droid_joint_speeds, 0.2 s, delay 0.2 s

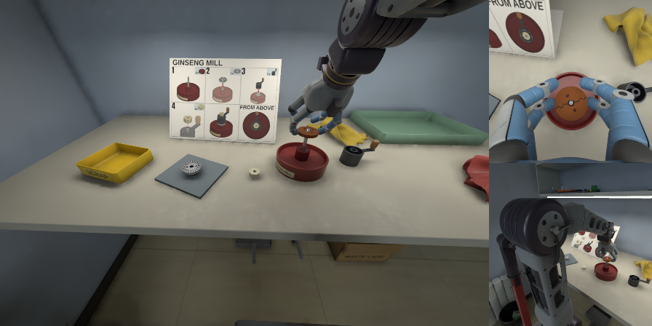R joints -5 -13 122 0 39 90, 762 38 133, 52 5 -85, 8 -100 0, 30, tips 18 -25 145, 18 21 144, -18 34 146, -18 -33 147. Torso joints 181. Camera 336 193 317, 80 3 -60, 4 -100 0

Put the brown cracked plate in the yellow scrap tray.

[-0.29, 0.05, -0.26, -0.03, 0.30, -0.01, 0.75, 0.000, 0.000, 0.000, 0.000, 0.000, 0.000, 0.000, 0.000, 0.000, 0.000, -0.006, 0.004, 0.000]
